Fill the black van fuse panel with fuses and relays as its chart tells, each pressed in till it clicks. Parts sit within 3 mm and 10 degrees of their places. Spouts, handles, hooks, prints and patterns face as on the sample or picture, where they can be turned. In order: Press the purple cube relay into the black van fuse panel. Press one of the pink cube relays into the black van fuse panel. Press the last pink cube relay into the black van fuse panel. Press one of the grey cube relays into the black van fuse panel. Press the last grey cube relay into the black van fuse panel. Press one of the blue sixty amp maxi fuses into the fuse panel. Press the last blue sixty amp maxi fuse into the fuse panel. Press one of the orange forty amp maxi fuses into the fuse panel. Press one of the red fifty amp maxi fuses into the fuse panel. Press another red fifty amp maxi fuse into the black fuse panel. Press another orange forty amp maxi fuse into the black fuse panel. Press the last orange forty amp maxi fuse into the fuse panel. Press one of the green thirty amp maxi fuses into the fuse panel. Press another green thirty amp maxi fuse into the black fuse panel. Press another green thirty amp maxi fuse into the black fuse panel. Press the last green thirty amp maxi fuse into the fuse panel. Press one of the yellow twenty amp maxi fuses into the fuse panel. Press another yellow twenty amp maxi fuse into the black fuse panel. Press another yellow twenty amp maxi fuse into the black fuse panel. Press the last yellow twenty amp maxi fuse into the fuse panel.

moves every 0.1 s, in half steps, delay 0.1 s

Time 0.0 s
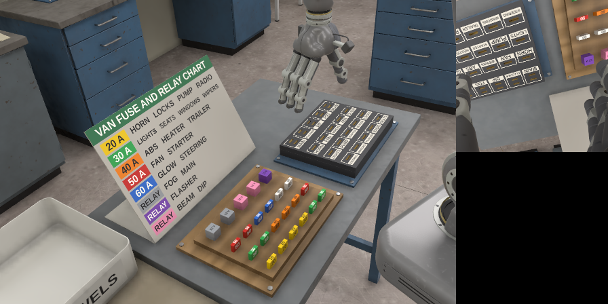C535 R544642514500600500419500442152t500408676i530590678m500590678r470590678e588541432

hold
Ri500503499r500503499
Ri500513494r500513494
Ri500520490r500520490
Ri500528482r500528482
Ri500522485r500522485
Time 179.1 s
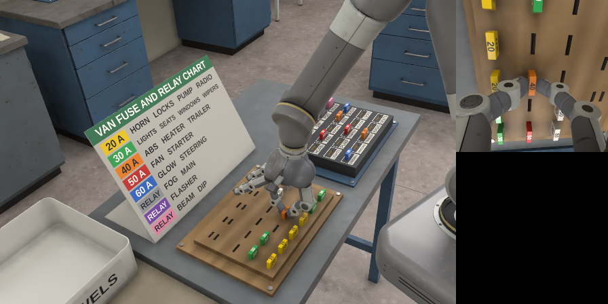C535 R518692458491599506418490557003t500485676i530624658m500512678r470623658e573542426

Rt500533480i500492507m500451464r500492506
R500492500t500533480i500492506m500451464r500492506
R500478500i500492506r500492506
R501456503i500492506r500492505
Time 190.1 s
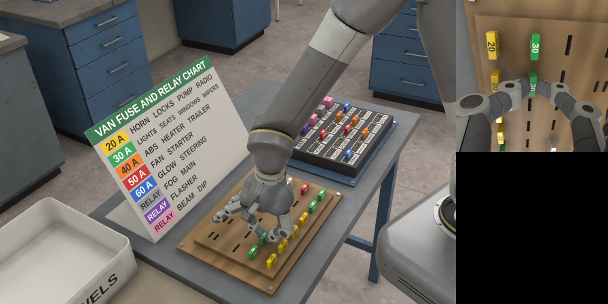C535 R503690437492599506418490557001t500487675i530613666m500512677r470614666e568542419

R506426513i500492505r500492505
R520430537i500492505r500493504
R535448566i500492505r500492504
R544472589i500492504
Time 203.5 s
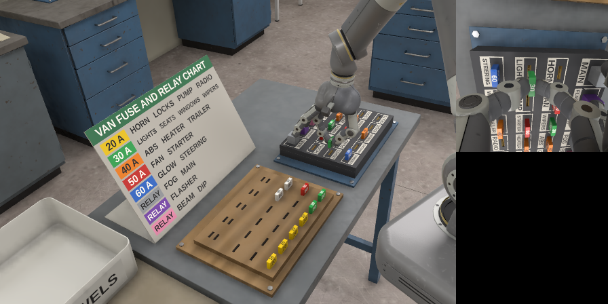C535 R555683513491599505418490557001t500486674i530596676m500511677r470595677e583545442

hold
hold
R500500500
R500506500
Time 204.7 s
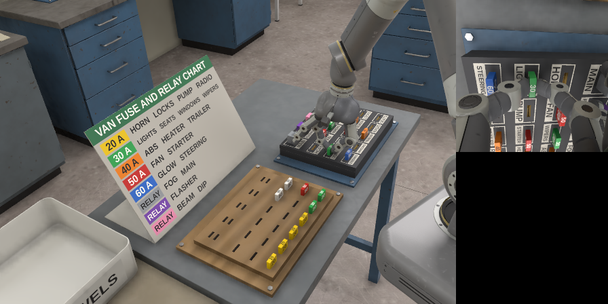C535 R555688513491599507418489557001t500487673i530596676m500512677r470595677e581547446

R500532500
R498518499
R498504499
R498498499
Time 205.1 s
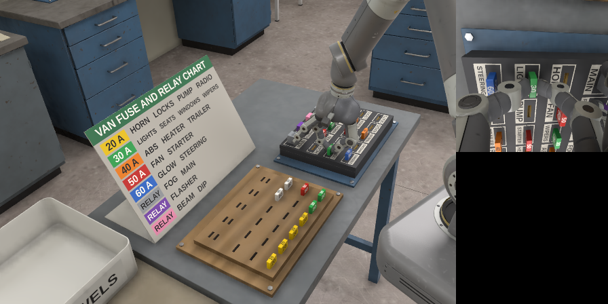C535 R555688513491599506418489557001t500487673i530596676m500512677r470595677e581547445

R500496500
R500494500
hold
hold
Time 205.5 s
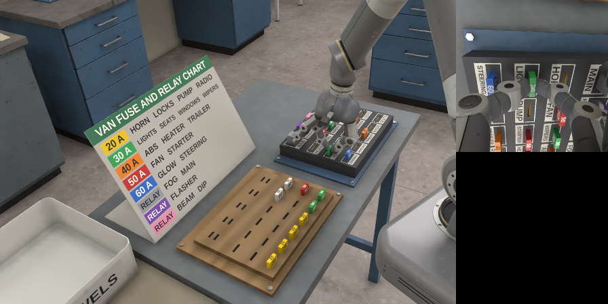C535 R555688513491599506418490557001t500487674i530596676m500511677r470595677e581547445

R500500500
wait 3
Rt500520490i500499500m500467482
Rt500504499i500499500m500494498
Rt500499500i500501500m500501500
Rt500498500i500501500m500502500
Rt500497499m500502499
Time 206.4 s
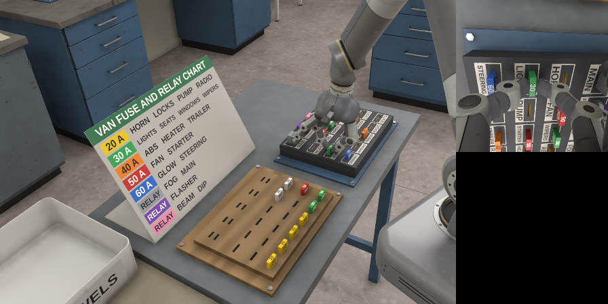C535 R555688513491599506418490557006t500485674i530596676m500514678r470595677e581546445

Rt500497499m500502499
hold
Rt500498500m500501500
R500494500t500498501i500513493m500503501r500513493
R500480500t500498502i500520488m500503501r500520488
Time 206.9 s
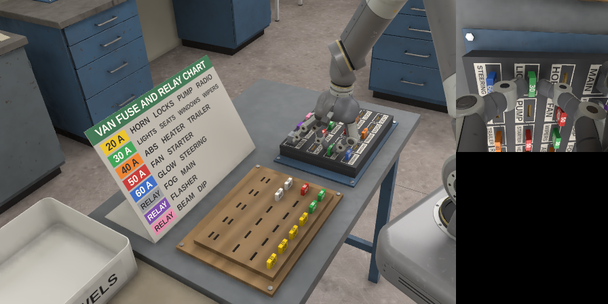C535 R555688513491599506418490557011t500482674i530596676m500516677r470595676e581546445

R498464495t500497502i500520487m500503501r500522486
R494450481i500517488r500516489
R489450460i500511491r500512491
R480470431i500507494m500501500
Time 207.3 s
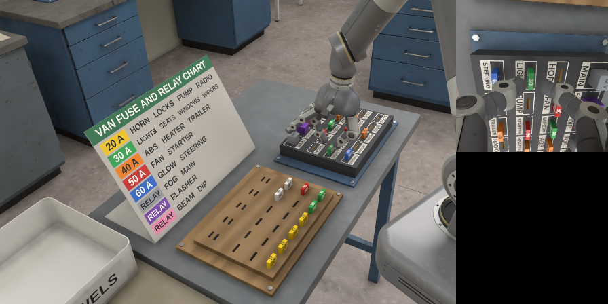C535 R554679510491599506418489557016t500479675i530619662m500519678r470618662e584542436

R473490409t500499500i500503497r500504496
R471500404i500503497
R473504405i500503497r500501499
R473508405i500503497
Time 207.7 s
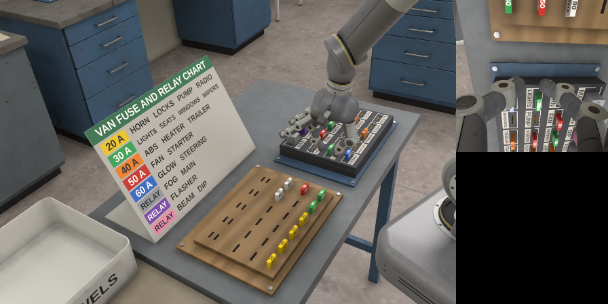C535 R548677491491599506418489557017t500479676i530620661m500519678r470623658e588538423

R473518411i500503497
R478536426i500503497
R485550448i500503497
R492552476i500503497
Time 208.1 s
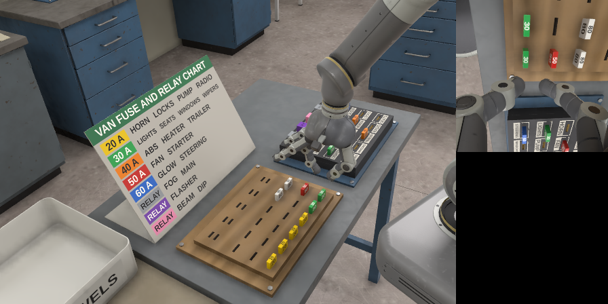C535 R542683473492599506418490557018t500478676i530618663m500519678r470624657e587538421

R498546493i500504497
R500534500
R500520500
R500508500i500505496
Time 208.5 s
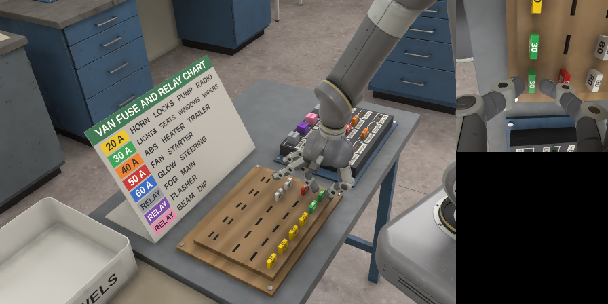C535 R542692471492599506418490557018t500478676i530619662m500519678r470624657e582540426

Ri500505496
Ri500504496
hold
Rt500504500i500502498m500496500
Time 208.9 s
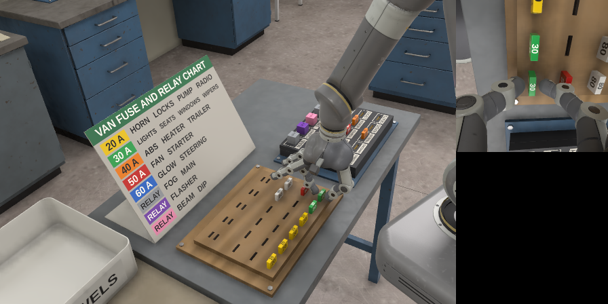C535 R542692471491599506418490557018t500478676i530622659m500519678r470624657e582540426

hold
Rt500504500m500496500
Rt500504500m500496500
Rt500504500m500496500
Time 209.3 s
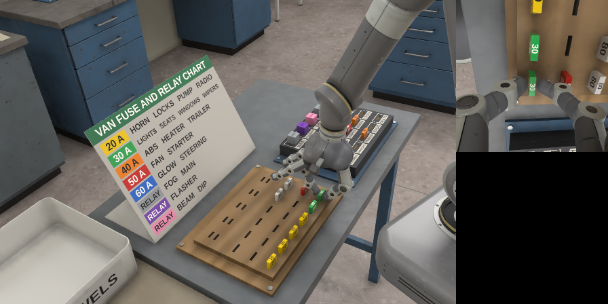C535 R542692471491599506418490557010t500482676i530622660m500516678r470624657e582540426

Rt500504500m500496500
Rt500499500m500499500
Rt500510496i500501499m500484493r500498502
Rt500523488i500498501m500465479r500494505
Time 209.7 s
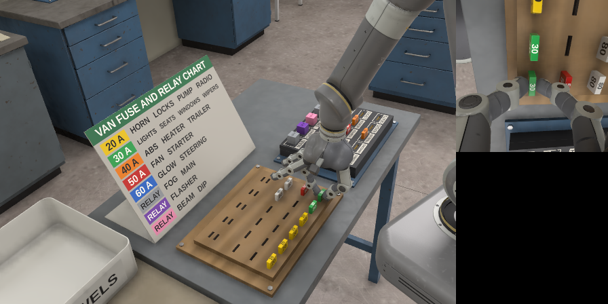C535 R542692471491599506418490557007t500484676i530622660m500514678r470624657e582540426

Rt500534480i500494504m500451465r500493506
R500496500t500533480i500493506r500493506
R500482500i500495504r500492506
R502464501i500497502r500492506
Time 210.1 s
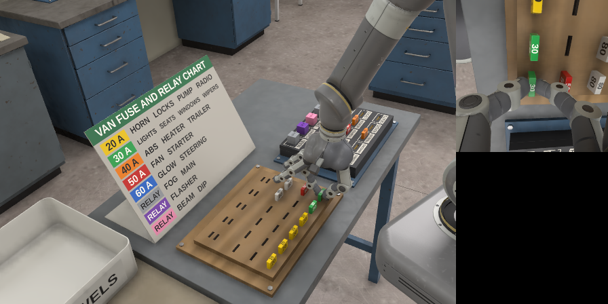C535 R542692471491599506418490557001t500486674i530612667m500511677r470618663e583540425

R505440504i500497502r500492506
R513430517i500497502r500492505
R529436544i500497502
R542454566i500497502r500497502
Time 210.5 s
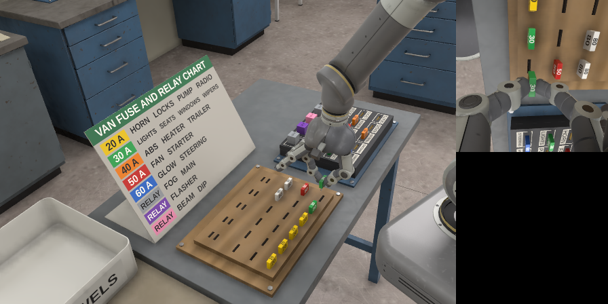C535 R544678474491599506418489557001t500487674i530609669m500511677r470607670e592537417

R552478581r500496502
R555496584
R556502584r500497501
R558500585r500497501
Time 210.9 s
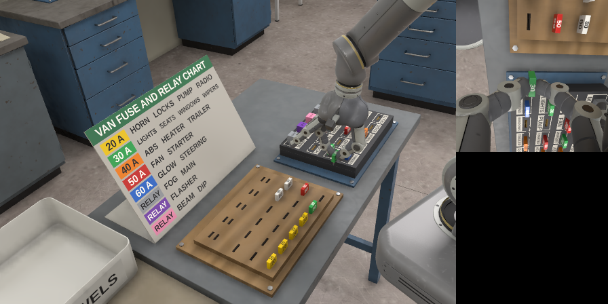C535 R555674491491599505418490557001t500487674i530607671m500511677r470602673e591538423

R558500585r500496502
R555502582r500495503
R550508578r500495502
R543516564
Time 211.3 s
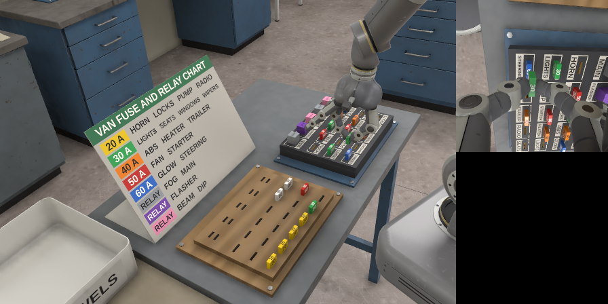C535 R568674510491599505418490557001t500487674i530607671m500511677r470598675e589541435

R528532540
R514540520r500499500
R504532508
R500520500
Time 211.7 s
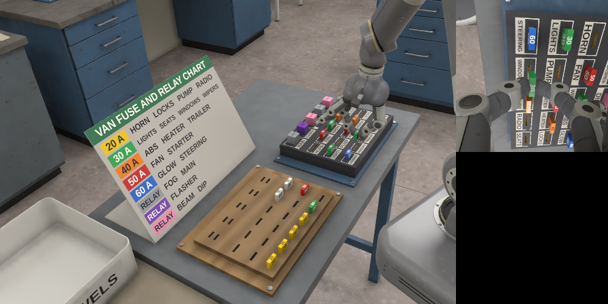C535 R574682518491599505418490557001t500487674i530607671m500511677r470595676e587545444

hold
hold
hold
R500500500
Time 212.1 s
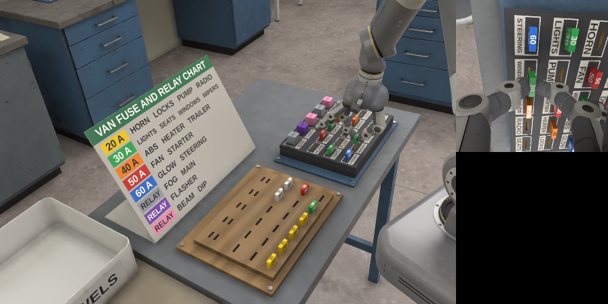C535 R574683518491599506418490557001t500487674i530607671m500511677r470595676e587545444

R500502500
R503508499
R503512499
R501516498
R500520500
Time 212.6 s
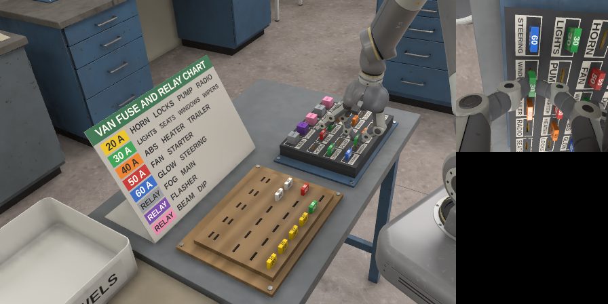C535 R574685518491599506418490557001t500487674i530607671m500511677r470595676e587545445

R500524500
R501530498
R501536498
R501536498
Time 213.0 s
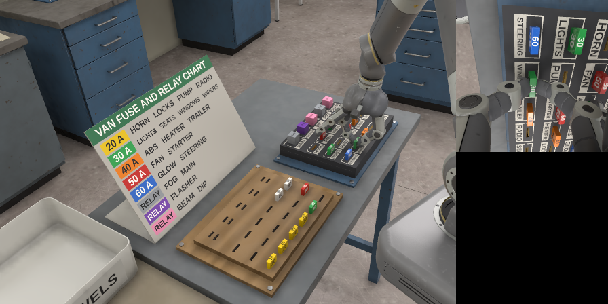C535 R574689518491599506418489557001t500488673i530607671m500512676r470595676e586547448

hold
R500526500
R498512499
R498500499
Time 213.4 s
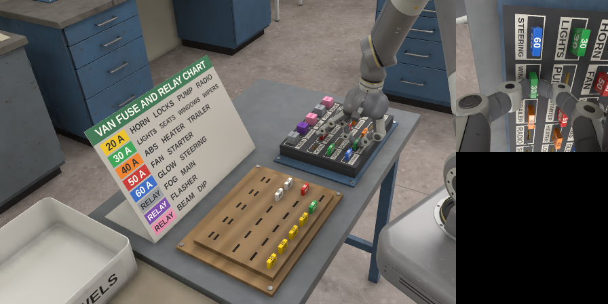C535 R574689518491599507418489557001t500488672i530607671m500513676r470595676e587546447

R500496500
R500494500
hold
R500494500
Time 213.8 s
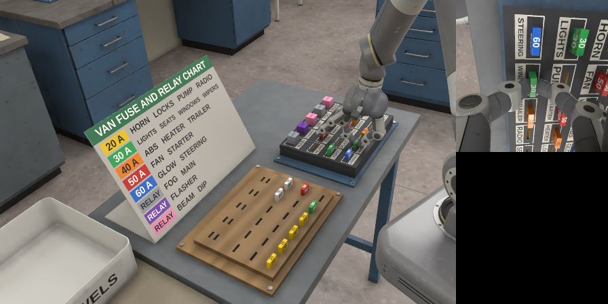C535 R574688518491599506418490557001t500487673i530607671m500512676r470595676e587546447

hold
hold
R500500500
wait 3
Rt500523488m500464479
Rt500507497m500488495
Rt500499500m500501500
Rt500498500m500502500
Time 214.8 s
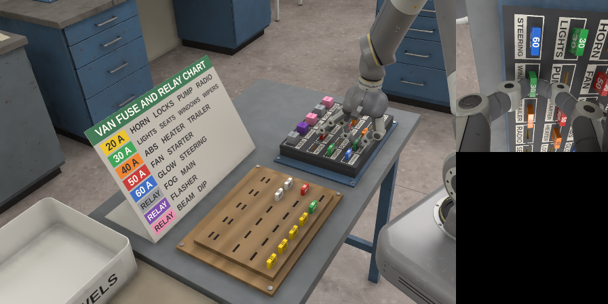C535 R574688518491599506418490557004t500486674i530607671m500513677r470595676e587546447

Rt500497500m500502500
hold
Rm500501500
hold
R501496498
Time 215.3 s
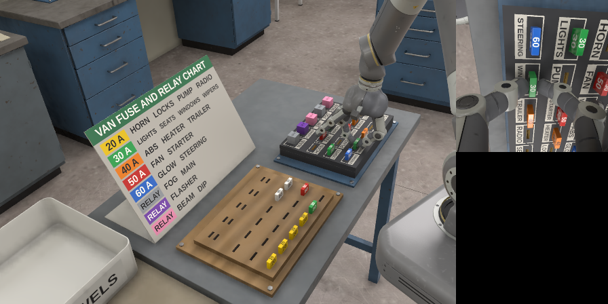C535 R574688518491599506418490557009t500483674i530607671m500516677r470595676e587546447

R501482498t500498501i500509494m500502500r500514493
R497466497t500496501i500513490m500503500r500517491
R488452485i500513490m500503501r500517490
R478446466t500497501i500509493r500516489
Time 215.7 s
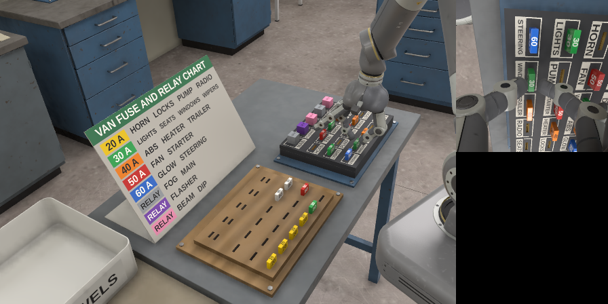C535 R573681516491599506418489557014t500481675i530615665m500518677r470609668e588544442

R462464441t500498501i500509492r500513490
R449486424t500498501i500507493r500510492
R443500417i500504496r500506495
R442502415
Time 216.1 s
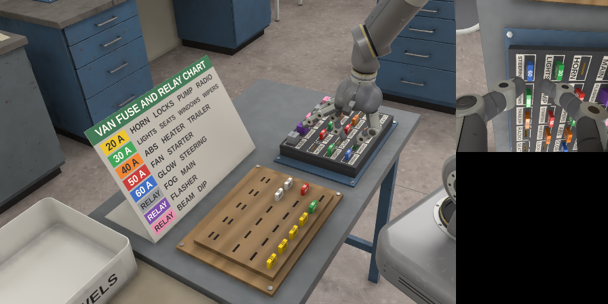C535 R562677501491599506418489557017t500479676i530623658m500519678r470622659e590539429

R442502415i500502499
R444502416
R444502416
R444502416
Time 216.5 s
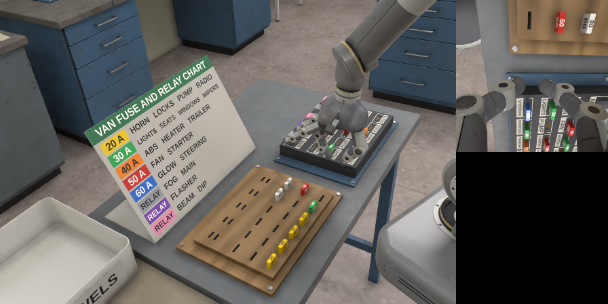C535 R549677482492599506418490557017t500479676i530625656m500519678r470624657e591537419

R443504417
R444510420
R453528430
R464546446
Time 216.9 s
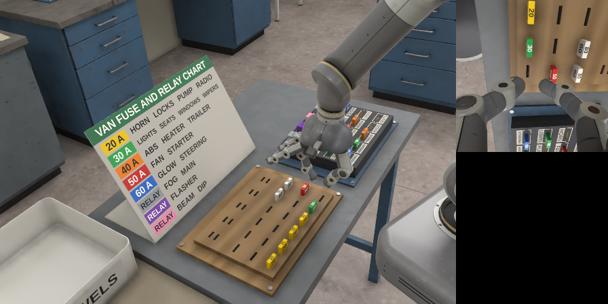C535 R537680465492599506418490557017t500479676i530625657m500519678r470624657e590537416

R479554471
R493552489
R501538498
R502524501
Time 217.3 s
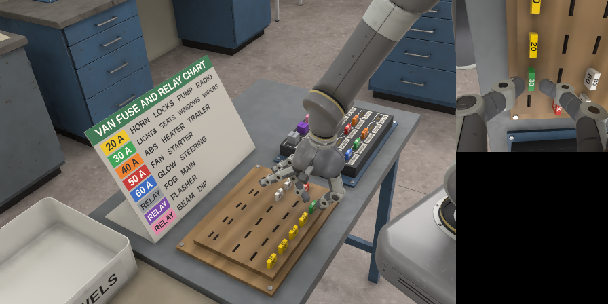C535 R535691461492600506418490557017t500479676i530625657m500519678r470624657e582539422

hold
R500502500
hold
hold
Rt500504500m500495500
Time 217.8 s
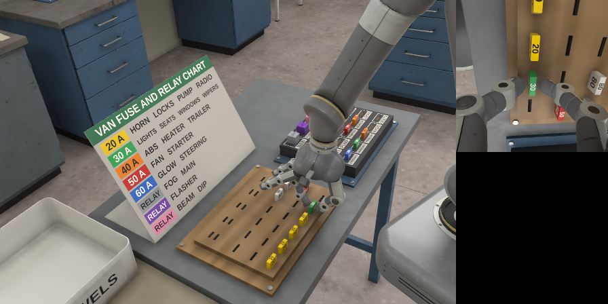C535 R535692461491599506418490557017t500479676i530625657m500519678r470624657e581540423

hold
Rt500505500m500495500
Rt500505500m500495500
Rt500504500m500495500
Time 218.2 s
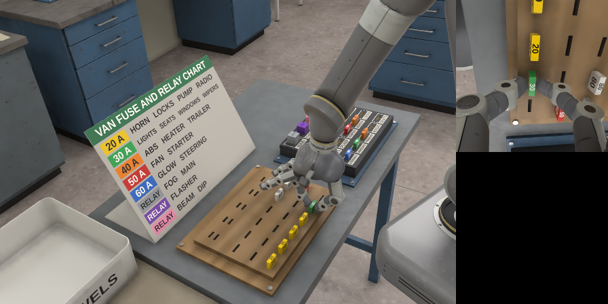C535 R535692461491599506418490557008t500483676i530625657m500514678r470624657e581540423

Rt500505500m500495500
Rt500507497i500499501m500487494r500499501
Rt500520489i500496504m500468481r500494505
Rt500531481i500492507m500452466r500493506
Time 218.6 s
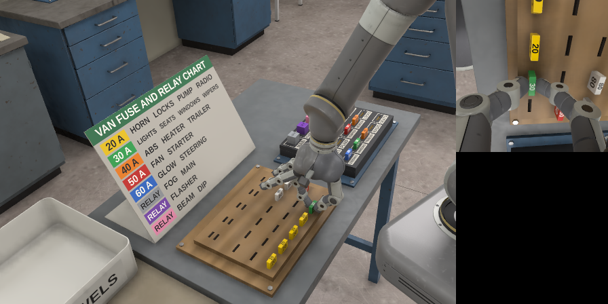C535 R535692461491599506418490557003t500485676i530624658m500512678r470623658e581540423

Rt500533480i500491507m500451464r500492506
R500496500t500533480i500492507m500451464r500492506
R500484500t500532481i500492506r500492506
R501466503i500492505r500492505
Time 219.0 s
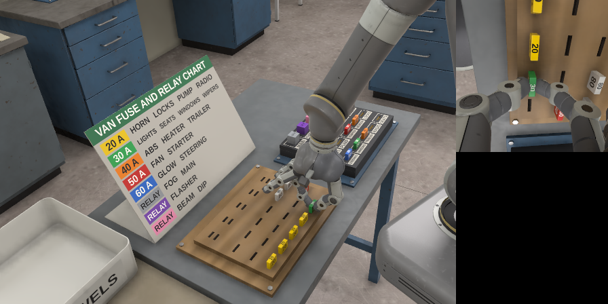C535 R535691461491599506418490557001t500487674i530614666m500511677r470613666e582539422

R504438506i500492505r500492505
R513422517i500493504r500492505
R532434546i500492505r500492505
R548458573i500492504r500492505
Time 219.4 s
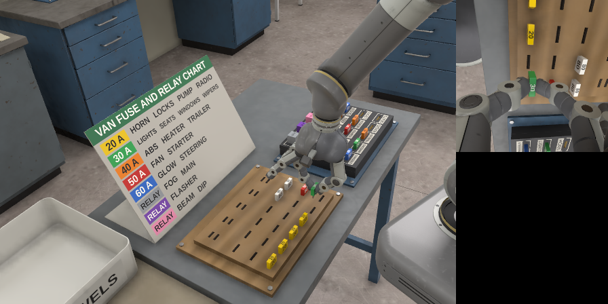C535 R538676466491599506418489557001t500487674i530605672m500511677r470604672e593536413

R555480588r500492504
R561496590
R563502591i500496502
R562500593i500496502r500497501
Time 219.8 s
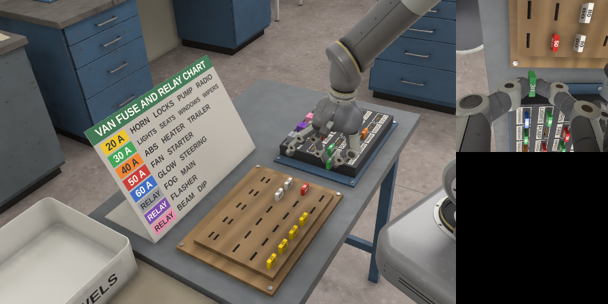C535 R551674485491599505418490557001t500487674i530598675m500511677r470596676e592537419

R563500591
R563500591
R561500590
R561500590
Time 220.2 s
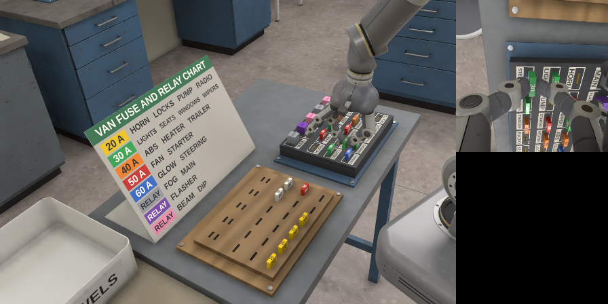C535 R565674505491599505418490557001t500487674i530595676m500511677r470594676e590540430

R561500590
R563500591
R563502591
R561500590
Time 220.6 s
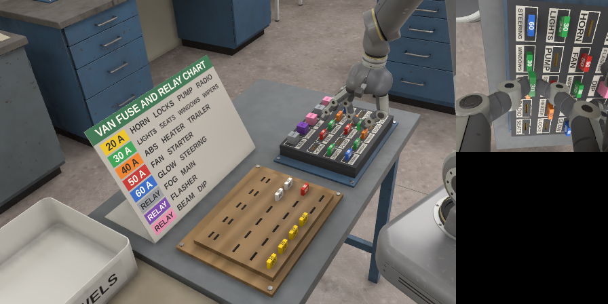C535 R579674525491599505418490557001t500487674i530595676m500511677r470594676e589545444

R561500590
R559500590
R558504585
R553510577
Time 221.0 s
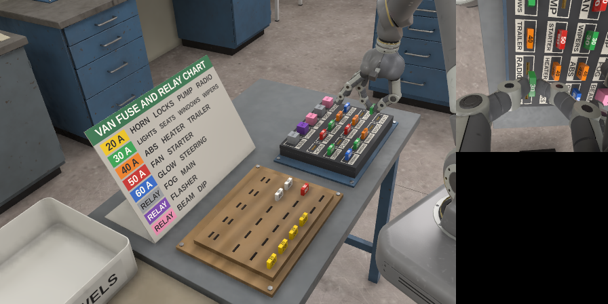C535 R593674545491599505418490557001t500487674i530595676m500511677r470594676e592552459

R538526554e503536550
R521540531
R506538513
R501526503
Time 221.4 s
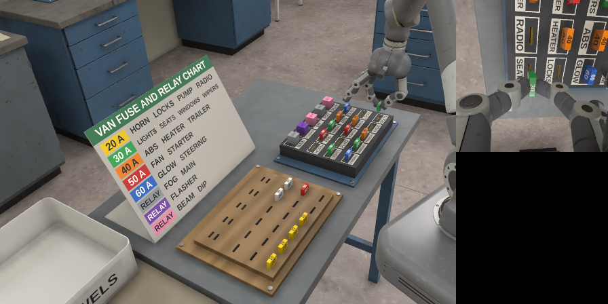C535 R599682554491599505418490557001t500487674i530595676m500511677r470594676e593559468

R499512497
hold
hold
hold
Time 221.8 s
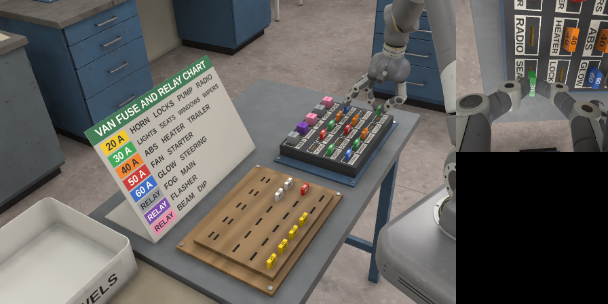C535 R599683553491599506418490557001t500487674i530595676m500511677r470594676e592559468

R500504500
R500510500
R501516498
R501520498
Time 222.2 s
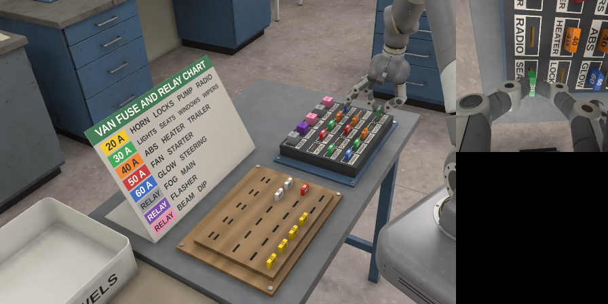C535 R599685553491599506418490557001t500487674i530595676m500511677r470594676e593560469

R500522500
R500528500
R500534500
R501540498
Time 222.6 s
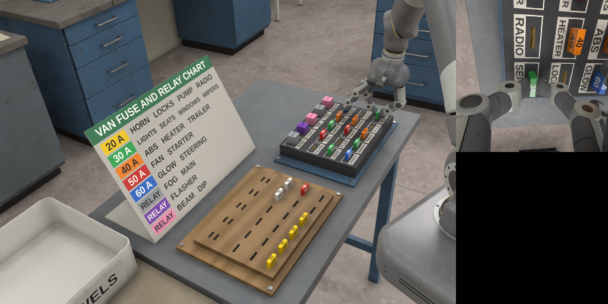C535 R599688553491599506418489557001t500488674i530595676m500512677r470594676e593561471

R501534498
R500532500
R498518499
R498504499
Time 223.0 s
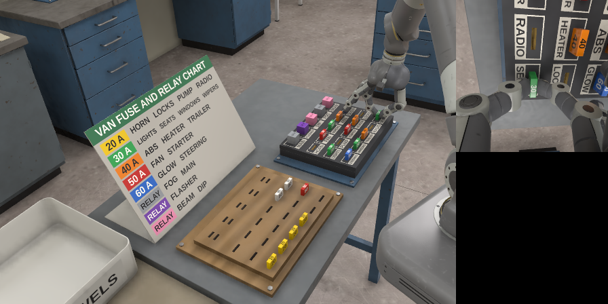C535 R599688553491599507418489557001t500488673i530595676m500512677r470594676e593561470

R500498500
R500494500
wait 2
R500500500
hold
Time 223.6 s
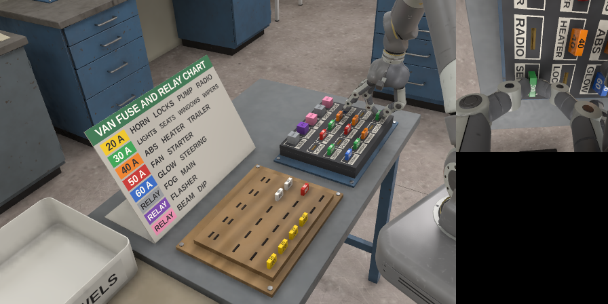C535 R599688553491599506418490557001t500487674i530595676m500512677r470594676e593561470

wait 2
Rt500520490m500467482
Rt500504499m500494498
Rt500499500m500501500
Rt500498500m500502500
Rt500497499m500502499
Rt500497499m500502499
Rt500497500
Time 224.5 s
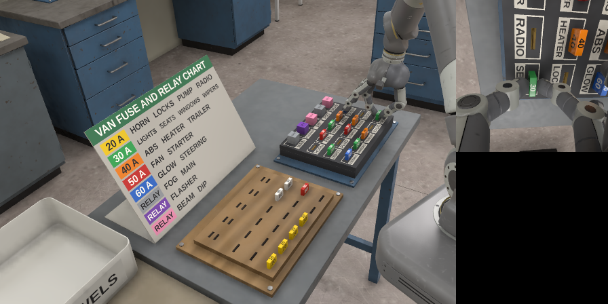C535 R599688553491599506418490557008t500484674i530595676m500515677r470594676e593561470

Rt500498500
R500492500t500498501i500513493m500503501r500514493
R500476500t500497501i500517491r500517491
R495460492i500521487m500503501r500517490
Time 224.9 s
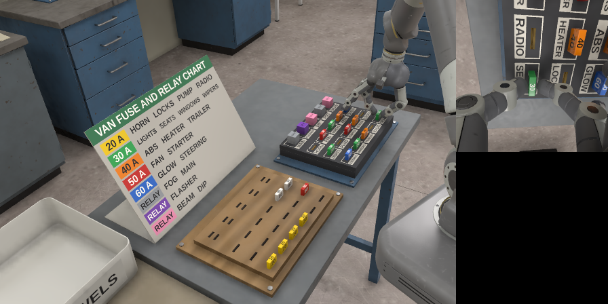C535 R599686553491599506418490557013t500481674i530604672m500518677r470604672e593560469

R484448475t500497501i500516489r500516489
R467450452t500498501i500512491r500514489
R451472429i500509493r500511491
R442492415r500507495
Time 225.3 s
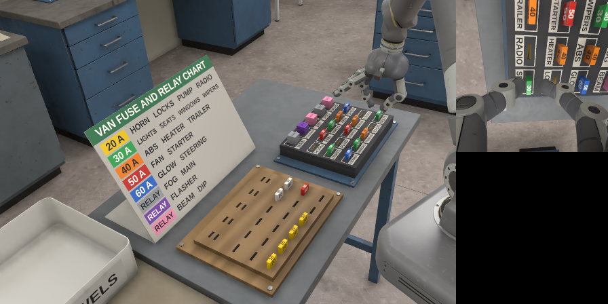C535 R592676543491599506418489557017t500479675i530622659m500519678r470621660e591552458

R439500410i500502498
R439500410i500501499
R439502410
R439502410i500503497
